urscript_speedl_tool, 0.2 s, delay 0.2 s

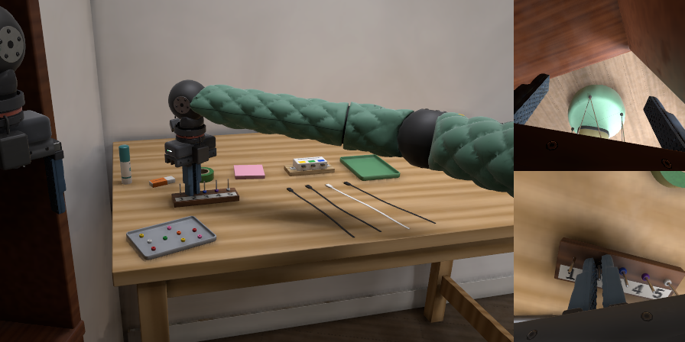R -142 485 1113, 0 100 0, 72 0 70, 8. L -293 289 570, 0 100 0, 67 0 75, 110. Camera 1311, 0 37 93, 100 -1 0

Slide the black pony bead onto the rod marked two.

speedl(in_tool([0.000, 0.000, 0.000, 0.00, 0.00, 0.00]), a=5) # right
rq_move(218) # right
speedl(in_tool([0.000, 0.000, 0.000, 0.00, 0.00, 0.00]), a=5) # left
rq_move(0) # left
